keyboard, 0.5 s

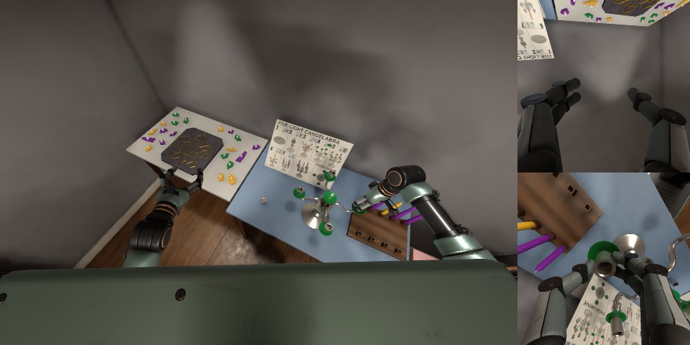R 433 683 272, -4 100 1, -93 -3 -37, 20, tips 0 -19 145, 12 18 146, -12 18 146. L -253 506 325, 6 25 97, -98 -17 10, 68, tips 0 43 146, 12 -41 147, -12 -42 147. Base. Camera 1683, 0 84 54, 100 0 0

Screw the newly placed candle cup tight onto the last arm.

R> d1 k2 e59 j1 x15
